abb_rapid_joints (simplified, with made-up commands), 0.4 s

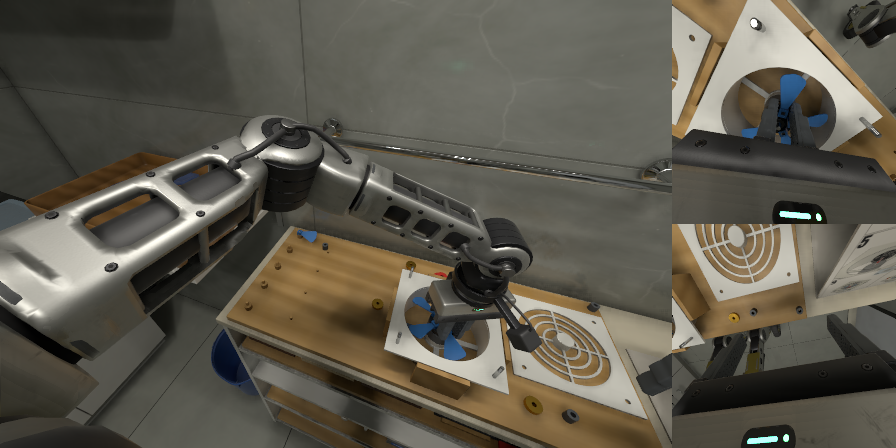R joints 116 77 -122 116 -88 82 -143, 369 -354 970, 0 0 -100, 0 -100 0, 110. L joints 92 -5 -112 77 -83 69 105, 411 -81 883, 0 0 -100, -42 91 0, 17. Torso joints 439. Base. Camera 120 30 1322, 73 27 -63, 35 -94 0
T_ROB_R: MoveAbsJ [116.3,77.3,-122.3,115.9,-87.8,81.6,-143.1], v10, fine, tool0;
T_ROB_R: g_MoveTo 110.0;
T_ROB_L: MoveAbsJ [91.6,-4.5,-112.0,77.1,-83.0,69.1,105.0], v10, fine, tool0;
T_ROB_L: g_MoveTo 17.2;
Set_torso [438.6];
Set_base [0.0,0.0,0.0];

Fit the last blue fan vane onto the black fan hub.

T_ROB_L: MoveAbsJ [95.5,2.0,-110.5,82.7,-82.2,69.8,107.6], v150, fine, tool0;
T_ROB_L: g_MoveTo 37.1;
